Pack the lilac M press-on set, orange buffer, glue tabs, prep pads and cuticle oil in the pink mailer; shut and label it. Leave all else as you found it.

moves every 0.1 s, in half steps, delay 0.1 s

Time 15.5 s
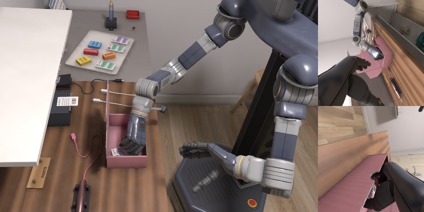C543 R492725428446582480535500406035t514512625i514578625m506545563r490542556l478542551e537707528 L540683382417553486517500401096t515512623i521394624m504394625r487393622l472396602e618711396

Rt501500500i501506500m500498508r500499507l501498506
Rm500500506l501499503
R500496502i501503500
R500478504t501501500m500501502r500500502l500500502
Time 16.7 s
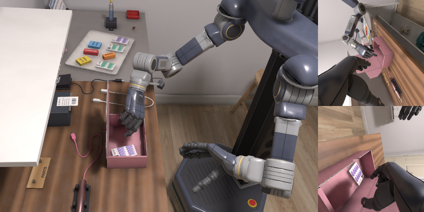C543 R488707444446581478537500407036t515512625i515582625m506543575r490541566l479539560e533705537 L540683382417553486517500401096t515512623i521394624m504394625r487393622l472396602e618711396

R477500609500494502500
R477500609500494502500
R477502609500494500500
R477504609498494500500
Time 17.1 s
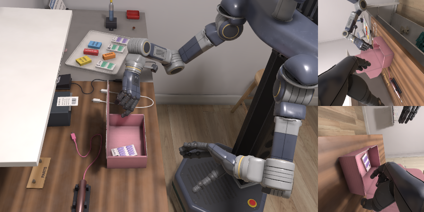C543 R483707468446580475542500409037t515511625i515583625m506544575r490541566l479539560e537709549 L540683382417553486517500401096t515512623i521394624m504394625r487393622l472396602e618711396

R477504609498494502500
R479502609500494502500
R479504607500496500500
R477504607500496500500e511494543
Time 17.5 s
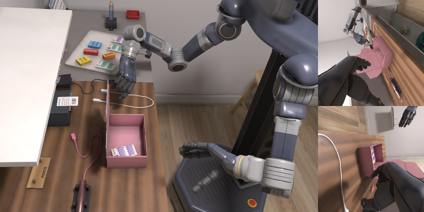C543 R479707491446579471546499411037t515511625i515583625m506544575r490541566l479539560e542712559 L540683382417553486517500401096t515512623i521394624m504394625r487393622l472396602e618711396

R477506607500494502500
R477506607500494502500
R479506607500496502500
R479504607500496502500
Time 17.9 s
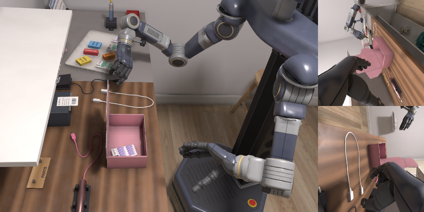C543 R474709515446578469550499413037t515511625i515583625m506544575r490541566l479539560e545710567 L540683382417553486517500401096t515512623i521394624m504394625r487393622l472396602e618711396

R479506605500496500500
R477506605500496500500
R479506607500494502500
R479506607
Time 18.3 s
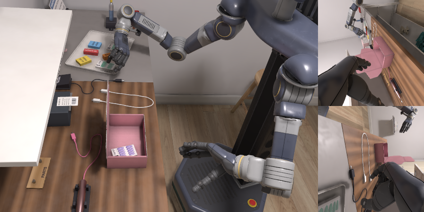C543 R469710538447578466553499415037t515511625i515583625m506544575r490541566l479539560e544706574 L540683382417553486517500401096t515512623i521394624m504394625r487393622l472396602e618711396

R479506605500496502500e486456542
R479506603500496502500e484448542
R480506601502496502500
R485504582
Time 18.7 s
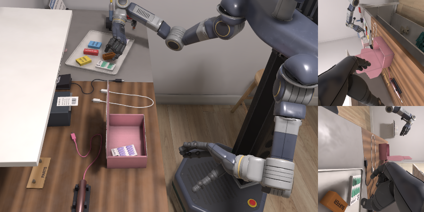C543 R464712561447577464556499417037t515511625i515583625m506544575r490541566l479539560e541697583 L540683382417553486517500401096t515512623i521394624m504394625r487393622l472396602e618711396

R488502558500498502500
R495500531
hold
hold
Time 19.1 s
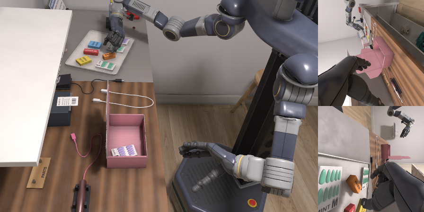C543 R461712575447576462558500418037t515511625i515583625m506544575r490541566l479539560e538688587 L540683382417553486517500401096t515512623i521394624m504394625r487393622l472396602e618711396

hold
hold
hold
R502500498
R504498496
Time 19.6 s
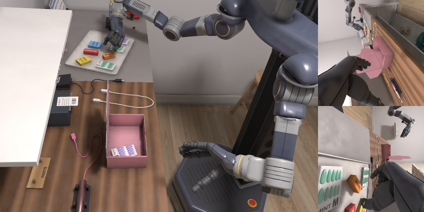C543 R461712575447576463557500418037t515511625i515583625m506544575r490541566l479539560e538688587 L540683382417553486517500401096t515512623i521394624m504394625r487393622l472396602e618711396

hold
hold
hold
R502506500500502500500t500505500i500495500
R500514498500504500500
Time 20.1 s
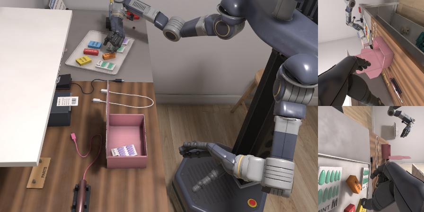C543 R462712574447576463557500418037t515511625i515583625m506544575r490541566l479539560e538689587 L540683382417553486517500401096t515512623i521394624m504394625r487393622l472396602e618711396

R500518496500504500500t500505500i500495500
R500520496500504500500t500504500i500495500
R500526496t500504500
R500530498500502500500t500501500i500498500m500500499
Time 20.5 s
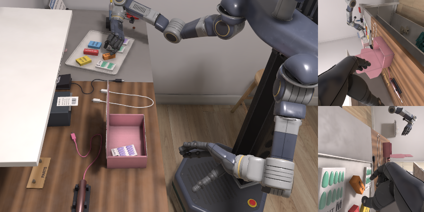C543 R461716574446576464555500417030t515516625i515578625m506544575r490541566l479539560e539691586 L540683382417553486517500401096t515512623i521394624m504394625r487393622l472396602e618711396

R502532500t500506499i500494499m500500498r500500499l500500498
R502530500t500502500i500498500m500500499r500499500l500500499
R502518500t500506499i500495499m500500499r500500499
Rt500498500i500502500m500500501r500500501l500500501
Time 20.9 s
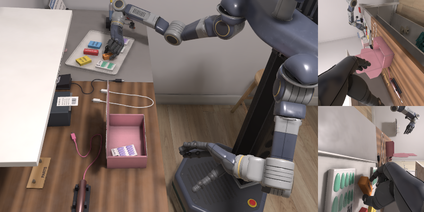C543 R461723574446576465554500416022t515521624i516572625m506544573r490540565l479539559e540693585 L540683382417553486517500401096t515512623i521394624m504394625r487393622l472396602e618711396

hold
hold
Rt500503501i500498501
Rt500505500
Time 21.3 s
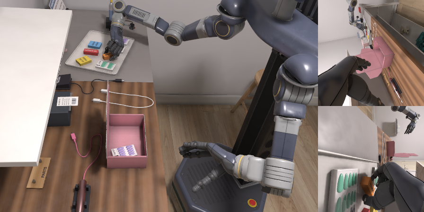C543 R461724574446577465554500416024t515520624i516573625m506544574r490540566l479539559e540693585 L540683382417553486517500401096t515512623i521394624m504394625r487393622l472396602e618711396

Ri500496500
Rt500505500i500495500
Ri500495500
Rt500504500i500496500
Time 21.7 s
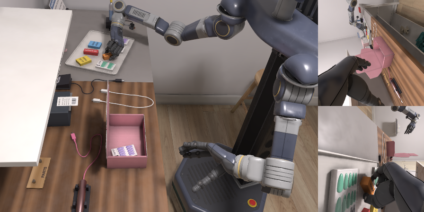C543 R461724574446577465554500416017t515525624i516570625m506544574r490540566l479539560e540693585 L540683382417553486517500401096t515512623i521394624m504394625r487393622l472396602e618711396

Rt500504500i500495500
Rt500505500i500495500
Ri500495500
Rt500503499i500496499
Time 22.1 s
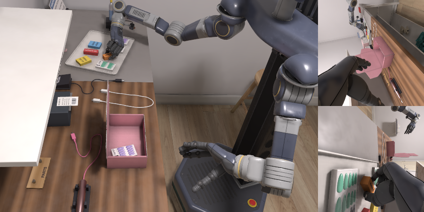C543 R461724574446576465554500416010t515529625i516565626m506544574r490540566l479539560e540693585 L540683382417553486517500401096t515512623i521394624m504394625r487393622l472396602e618711396

Rt501507497i501492497m500500498r500500498l500501498
Rt501511496i502489496m500500497r500500497l501500497
R502494498i501490497m500500497l501500497
R504476496t501512497i501490497m500500497r500500497l501500497
R505458487m500500497r500500497
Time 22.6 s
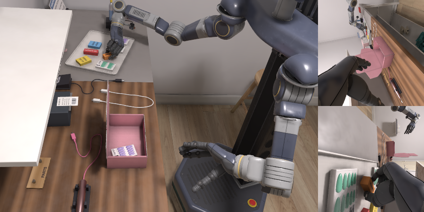C543 R461723573446577465554500416009t515529624i516564625m506544571r490540563l479539557e540693585 L540683382417553486517500401096t515512623i521394624m504394625r487393622l472396602e618711396

R513460452m500500497l500500498
R523474415m500500497r500500497l500500498e520544478
R527482397e521548472
R527484395m500500497r500501497l500501498e517542468
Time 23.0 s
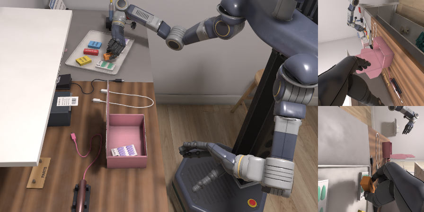C543 R464716561446577466554500416009t515530624i515564625m506544568r491540560l479539554e542698583 L540683382417553486517500401096t515512623i521394624m504394625r487393622l472396602e618711396

R527486397
R527486397m500500497l500501498
R525486397r499501498
R525486397
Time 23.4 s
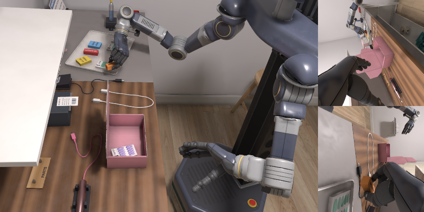C543 R469713537446577465554500416009t515530624i515564625m507544564r491541557l479541552e546707575 L540683382417553486517500401096t515512623i521394624m504394625r487393622l472396602e618711396

R526486399t500511497m500501499r499501499l500501499
R528486399500498500500
R527488397
R525488397e491504473
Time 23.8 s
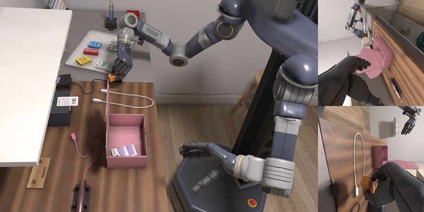C543 R475711514446577465555501416009t515530624i515564625m507545563r490542556l478542551e546711567 L540683382417553486517500401096t515512623i521394624m504394625r487393622l472396602e618711396

R526488399
R526486399498498500500
R525488397
R523488397
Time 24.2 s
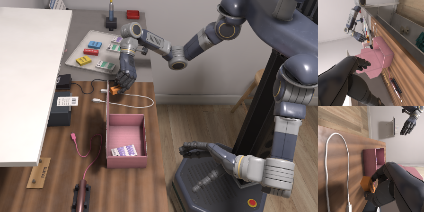C543 R480708491447577465555500417009t515530624i515564625m507545563r490542556l478542551e543711561 L540683382417553486517500401096t515512623i521394624m504394625r487393622l472396602e618711396

R521490397
R521490397500498502500
R519492397
R517492398498498500500
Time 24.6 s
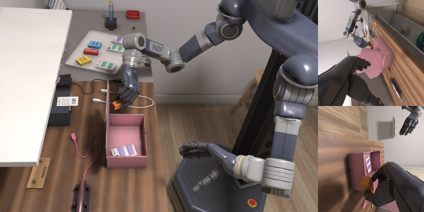C543 R484706468447577465556501417009t515530624i515564625m507545563r490542556l478542551e538709551 L540683382417553486517500401096t515512623i521394624m504394625r487393622l472396602e618711396

R515494396
R513496396e472472447
R511498398
R508498405498498502500
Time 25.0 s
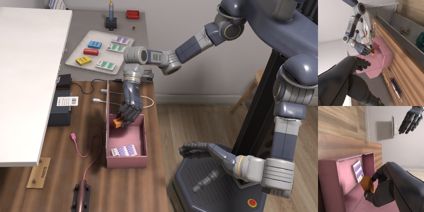C543 R486705447447577464557500418009t515530624i515564625m507545563r490542556l478542551e532704540 L540683382417553486517500401096t515512623i521394624m504394625r487393622l472396602e618711396

R508500421
R504500443
R501498472
hold
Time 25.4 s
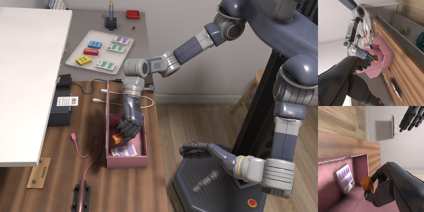C543 R488705428447577463557500418009t515530624i515564625m507545563r490542556l478542551e529698528 L540683381417553486517500401096t515512623i521394624m504394625r487393622l472396602e618711396

R500498504
hold
hold
hold
R500500504
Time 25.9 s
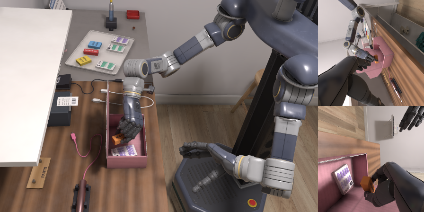C543 R488705428447576463557500418009t515530624i515564625m507545563r490542556l478542551e529698528 L540683381417553486517500401096t515512623i521394624m504394625r487393622l472396602e618711396

hold
R500498504
R500498504
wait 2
R502520500t502511497r500501500
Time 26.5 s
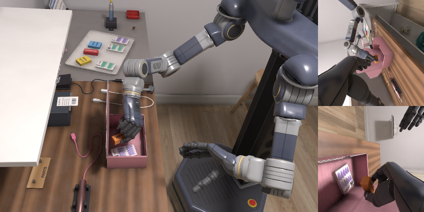C543 R487705428447576463557500418009t515530624i515564625m507545563r490542556l478542551e529698528 L540683381417553486517500401096t515512623i521394624m504394625r487393622l472396602e618711396

R504540496
R504552498
R502554500500500500500
R502544502
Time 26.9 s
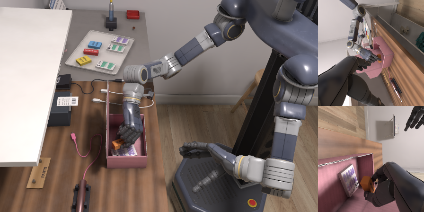C543 R488713427447576463557500418010t515530624i515564625m507545563r490543556l478542551e531701528 L540683381417553486517500401096t515512623i521394624m504394625r487393622l472396602e618711396

R502530502
R502514502
hold
R502498504
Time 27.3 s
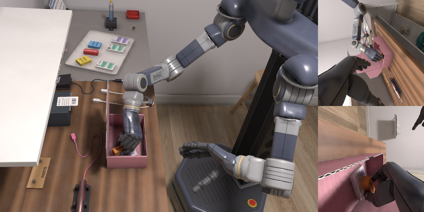C543 R488720427447576463557500418010t515530624i515564625m507545563r490543556l478542551e533704529 L540683381417553486517500401096t515512623i521394624m504394625r487393622l472396602e618711396

hold
Rt501508498i501492498
R500498502t500503499i500497499
Rt500499500i500501500
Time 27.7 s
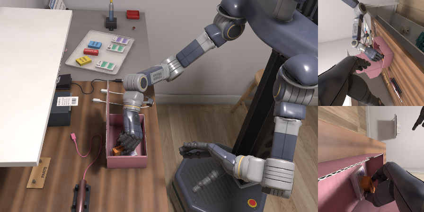C543 R488720427447576463557500418010t516529624i515564625m507545563r490543556l478542551e533704529 L540683382417553486517500401096t515512623i521394624m504394625r487393622l472396602e618711396

Rt500498500i500502500
Rt500497500i500503500
Rt500497500i500503500
Rm500500501r500500501l500500501
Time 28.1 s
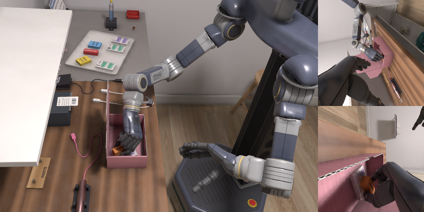C543 R488720427447576463557500418013t515527624i515566625m507545563r490543556l478542551e533704529 L540683381417553486517500401096t515512623i521394624m504394625r487393622l472396602e618711396

Rt500498500i500502500m500499505r500499502l500499503
Rm500498507r500498506l501497504
R500488502i500501500m500499507r500499504l500499504
R500474504m500500502l500499502
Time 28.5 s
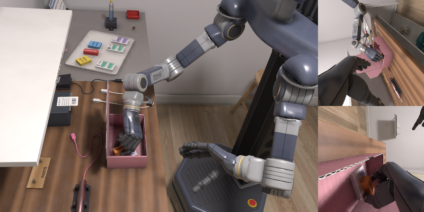C543 R488720427447576463557500418017t515525624i515569625m507544567r490541559l478540553e533704529 L540683381417553486517500401096t515512623i521394624m504394625r487393622l472396602e618711396

R500456504m500500502r500500502l500500502
R500444502m500500502
R502450502r500500502l501500502
R502462502m500500502r500500502
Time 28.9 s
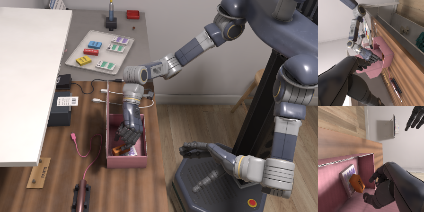C543 R488710427447576463557500418017t515524624i515570625m507543572r490541563l478539556e531701528 L540683382417553486517500401096t515512623i521394624m504394625r487393622l472396602e618711396

R500478502m500500502r500500502l501500502
Rr500500502
Rl500500502
R502500502r500499501
hold
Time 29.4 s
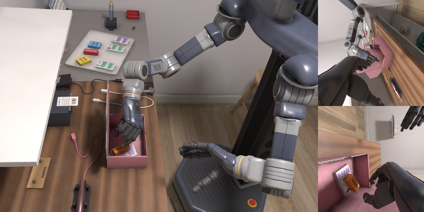C543 R488707427447576463557500418017t515524624i515570625m507543574r490541565l478539559e529699527 L540683381417553486517500401096t515512623i521394624m504394625r487393622l472396602e618711396

hold
R500498538500508500500t500491500i500509500
R500498574498516500500t500482500i500517500e514530555
R496498597496522500500t500481500i500518500
R493498607498524498500t500487500i500512500
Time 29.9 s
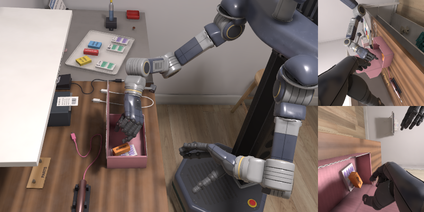C543 R488707435445576466552500415029t515517624i515578626m507543574r490540566l478539560e531702533 L540683381417553486517500401096t515512623i521394624m504394625r487393622l472396602e618711396

R489500608498526498500
R483500606498528498500
R477500607498528498500
R471502606498530498500
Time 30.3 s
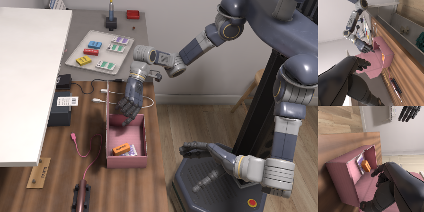C543 R485707459440576475535497406048t515504624i515590626m507543574r490540566l478539560e539711546 L540683382417553486517500401096t515512623i521394624m504394625r487393622l472396602e618711396

R467502602500532498500
R462502601500532498500
R458504599500532498500
R454504597498534496500
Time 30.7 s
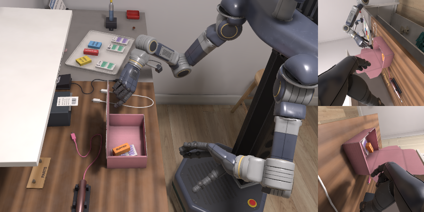C543 R478707482437576489512495401048t515503624i515590626m507543574r490540566l478539560e547716553 L540683382417553486517500401096t515512623i521394624m504394625r487393622l472396602e618711396

R452504596498534496500
R450504594500534498500
R447506592500534496500
R445506592500536496500
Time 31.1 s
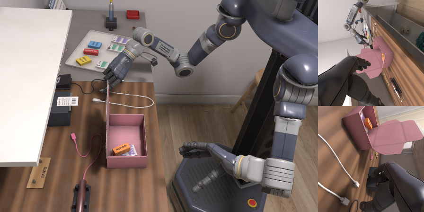C543 R467709503437578504486494401048t515503624i515590626m507543574r490540566l478539560e551718556 L540683382417553486517500401096t515512623i521394624m504394625r487393622l472396602e618711396

R443504592502536496500e488488519
R443504592502534496500e484484520
R443506592502534496500e482484516
R443506590502534498500
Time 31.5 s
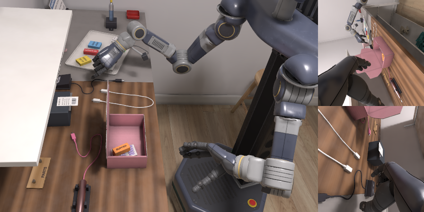C543 R456710522443580518463495407048t515503624i515590626m507543574r490540566l478539560e548715560 L540683382417553486517500401096t515512623i521394624m504394625r487393622l472396602e618711396

R443506590502532498500
R443506590502532496500
R445506590502530496500
R447504586504528498500
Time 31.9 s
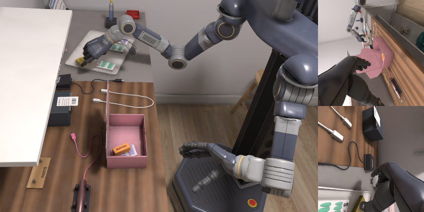C543 R444712543452582532441497419048t515503624i515590626m507543574r490540566l478539560e543711563 L540683382417553486517500401096t515512623i521394624m504394625r487393622l472396602e618711396

R457504571504522498500
R469502552502516500500
R485500528
hold
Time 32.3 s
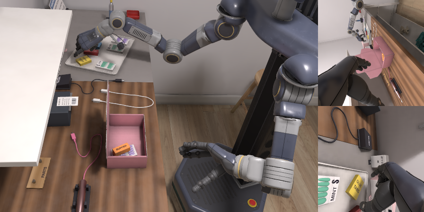C543 R433713561462582542426500433048t515503624i515590626m507543574r490540566l478539560e538705565 L540683382417553486517500401096t515512623i521394624m504394625r487393622l472396602e618711396

hold
hold
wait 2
R502500498
hold
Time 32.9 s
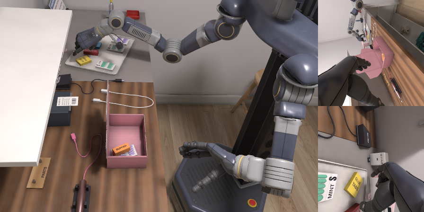C543 R432713562462582543425500433048t515503624i515590626m507543574r490540566l478539560e538705566 L540683382417553486517500401096t515512623i521394624m504394625r487393622l472396602e618711396

hold
R502498500
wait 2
R498516500
R496534500500502500500
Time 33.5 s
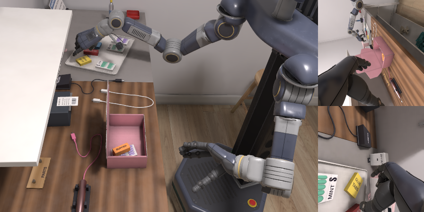C543 R432714562461582543425500433048t515503624i515590626m507543574r490540566l478539560e538705565 L540683382417553486517500401096t515512623i521394624m504394625r487393622l472396602e618711396

R498540500
R500536500500500500500
R502532500
R502524500
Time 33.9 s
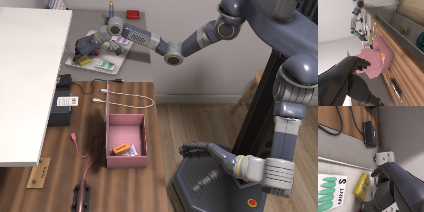C543 R431722562462582543425500434048t515503624i515590626m507543574r490540566l478539560e539707564 L540683382417553486517500401096t515512623i521394624m504394625r487393622l472396602e618711396

R502512500
hold
hold
Rt500506500i500497500
Ri500496500
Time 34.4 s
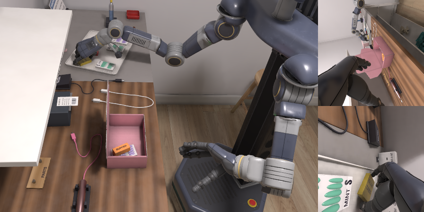C543 R431725562462582543425500434048t515504624i515590626m507543574r490540566l478539560e540708564 L540683382417553486517500401096t515512623i521394624m504394625r487393622l472396602e618711396

Rt500506500i500496500
Rt500505500i500495500
Rt500505500i500495500
Ri500495500
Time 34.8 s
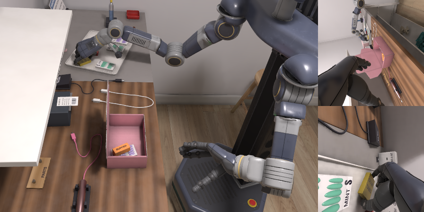C543 R431725562462582543425500434038t515510624i515585625m507543574r490540566l478539560e540708564 L540683382417553486517500401096t515512623i521394624m504394625r487393622l472396602e618711396

Rt500499500i500499500
Rt501504500i501495500l501500499
Rt501509500i501491500m500500497r500500497l501500497
Rt501512499i501489499
R502496500m500500497r500500497
R504476498t501512499i501488499m500500497r500500497l501500498
R511456487m500500497l501500498
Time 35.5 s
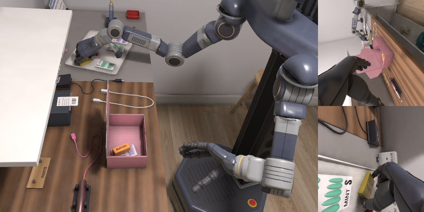C543 R432725562462582543425500434035t515512624i515582625m507543571r490540563l479539557e540708564 L540683382417553486517500401096t515512623i521394624m504394625r487393622l472396602e618711396

R532462456500498500500m500500497r500500497l500500498
R555476426502496500500m500500497r500500497l500500498
R565484411502496500500e524526481
R567484408500496500500m500500497r500501498l500501498
